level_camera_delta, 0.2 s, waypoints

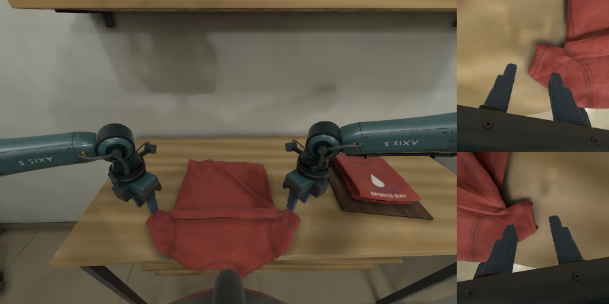R 191 405 295, -1 100 1, 86 0 51, 40. L -221 404 283, -1 100 1, 90 1 -43, 40. Base. Head 0 38. Camera 1269, 0 61 79, 100 0 0

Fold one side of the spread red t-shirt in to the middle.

R496495516504508501500 L504495518504492499500 B500500500
